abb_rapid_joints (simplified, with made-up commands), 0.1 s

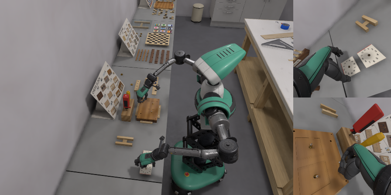R joints 93 48 -96 103 77 -47 14, 527 -85 932, 1 -2 -100, 70 71 -1, 0, tips 17 36 106, 19 55 108, 6 43 69, -10 41 61, -21 40 55. L joints 60 106 -69 113 85 -38 14, 424 476 944, 0 0 -100, -100 0 0, 84, tips 15 3 125, 24 -96 125, 6 -96 125, -10 -40 66, -21 -39 60. Torso joints 267. Base. Camera 334 1166 2155, 9 -73 -68, -99 -13 1
T_ROB_R: MoveAbsJ [92.7,48.0,-95.9,103.3,76.6,-47.0,14.4], v10, fine, tool0;
T_ROB_R: g_MoveTo 0.0;
T_ROB_R: Set_thumb [17.1,35.9,106.0];
T_ROB_R: Set_index [18.7,54.8,107.7];
T_ROB_R: Set_middle [6.4,43.3,68.6];
T_ROB_R: Set_ring [-9.5,41.2,61.1];
T_ROB_R: Set_little [-21.2,40.3,55.4];
T_ROB_L: MoveAbsJ [59.9,105.7,-68.5,113.2,84.5,-37.8,13.9], v10, fine, tool0;
T_ROB_L: g_MoveTo 83.5;
T_ROB_L: Set_thumb [14.8,2.6,124.6];
T_ROB_L: Set_index [24.0,-96.0,125.2];
T_ROB_L: Set_middle [6.1,-95.8,125.4];
T_ROB_L: Set_ring [-9.7,-39.8,65.9];
T_ROB_L: Set_little [-21.4,-39.2,59.6];
Set_torso [267.4];
Set_base [0.0,0.0,0.0];

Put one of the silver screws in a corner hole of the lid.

T_ROB_R: MoveAbsJ [92.9,37.7,-96.6,100.8,70.8,-48.3,24.6], v500, fine, tool0;
T_ROB_R: Set_thumb [17.3,37.9,105.1];
T_ROB_R: Set_index [18.9,53.0,106.7];
T_ROB_R: Set_middle [6.3,43.3,68.5];
T_ROB_R: Set_ring [-9.6,41.1,61.5];
T_ROB_R: Set_little [-20.9,40.2,55.4];
T_ROB_L: MoveAbsJ [59.9,105.8,-68.5,113.2,84.7,-37.9,13.8], v10, fine, tool0;
T_ROB_L: g_MoveTo 83.3;
T_ROB_L: Set_thumb [14.9,2.5,124.6];
T_ROB_L: Set_index [24.0,-96.2,125.2];
T_ROB_L: Set_middle [6.1,-95.4,125.3];
T_ROB_L: Set_ring [-9.8,-40.5,65.4];
T_ROB_L: Set_little [-21.3,-39.2,59.6];
Set_base [0.0,-0.1,0.0];
